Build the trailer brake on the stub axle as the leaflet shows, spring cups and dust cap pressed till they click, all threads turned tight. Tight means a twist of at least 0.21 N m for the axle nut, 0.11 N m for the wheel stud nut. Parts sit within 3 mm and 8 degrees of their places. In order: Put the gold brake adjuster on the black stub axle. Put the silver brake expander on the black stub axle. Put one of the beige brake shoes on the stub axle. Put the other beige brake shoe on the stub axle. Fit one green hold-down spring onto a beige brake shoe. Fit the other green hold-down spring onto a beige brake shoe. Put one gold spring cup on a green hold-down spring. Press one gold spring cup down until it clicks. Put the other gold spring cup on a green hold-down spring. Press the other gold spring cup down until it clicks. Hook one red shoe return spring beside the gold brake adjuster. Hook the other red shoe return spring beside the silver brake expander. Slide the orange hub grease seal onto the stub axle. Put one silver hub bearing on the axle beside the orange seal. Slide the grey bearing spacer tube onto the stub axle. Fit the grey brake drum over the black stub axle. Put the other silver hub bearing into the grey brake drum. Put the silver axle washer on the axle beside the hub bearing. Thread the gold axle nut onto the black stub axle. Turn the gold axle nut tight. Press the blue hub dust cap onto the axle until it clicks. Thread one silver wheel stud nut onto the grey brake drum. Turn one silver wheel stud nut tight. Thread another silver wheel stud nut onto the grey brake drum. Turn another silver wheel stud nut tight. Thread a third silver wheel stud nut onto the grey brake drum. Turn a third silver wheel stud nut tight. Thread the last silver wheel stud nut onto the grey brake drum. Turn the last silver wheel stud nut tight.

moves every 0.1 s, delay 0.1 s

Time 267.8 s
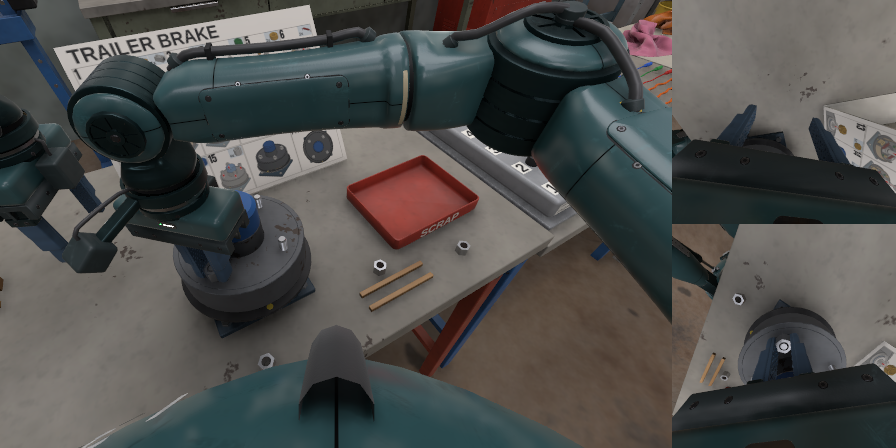C548 R462588307500600501410500544018e537529310 L415586321500600500490500600074e370528262

R500500500500554499500e498492498
R500500500501555499500
R500500500501554499500
R500500500500555500500
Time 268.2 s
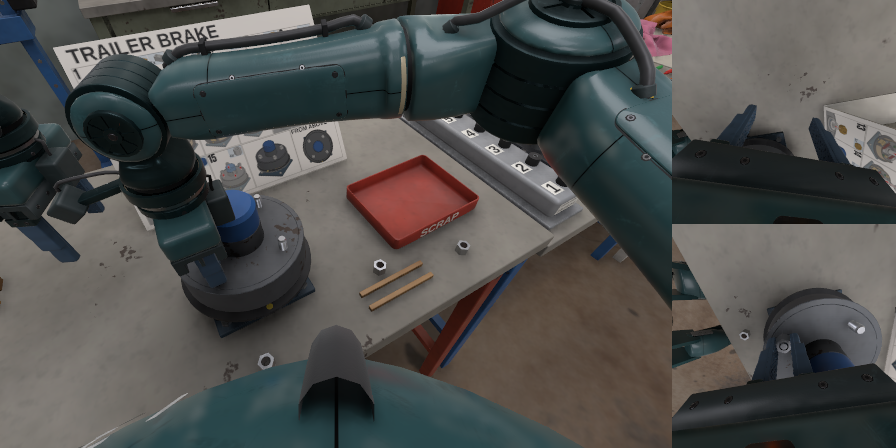C548 R462588307501600500463500593018e536527309 L415586321500600500490500600074e370528262

R500500500500554500500e500494499
R500500500500554499500
R500500500500555499500e499492498
R500500500500555499500
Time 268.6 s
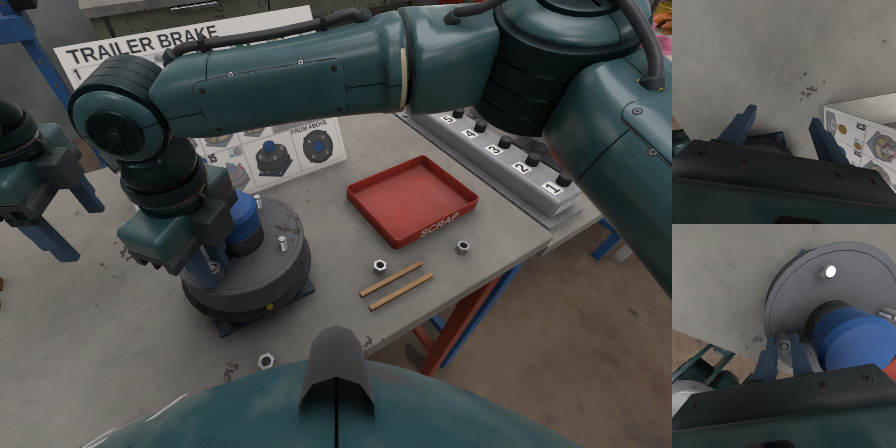C548 R462588307501600499543500590018e536525309 L415586321500600500490500600074e369528262

R500500500500555500500
R500500501501554500500e498489497
R500500501500554499500
R500500501500555499500
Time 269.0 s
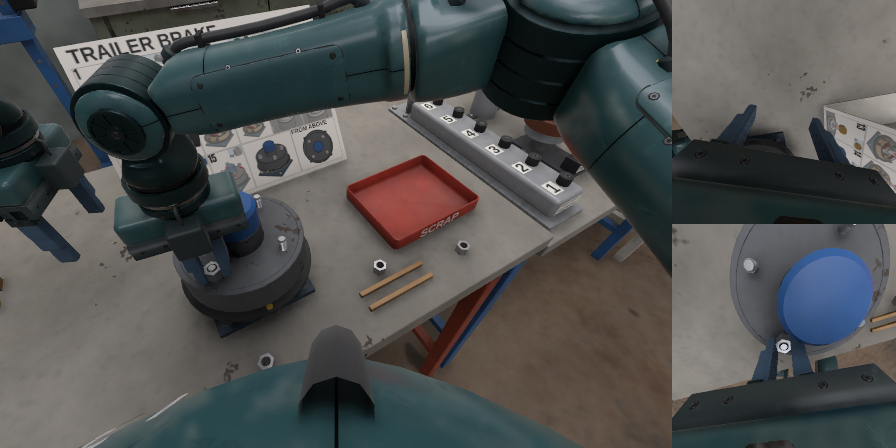C548 R462588307500600499596501528018e536521308 L415586321500600500490500600074e370528262

R500500501501555499500e498489496
R500500501501555499500
R500500501501555499500
R500500501501555500500e497485494
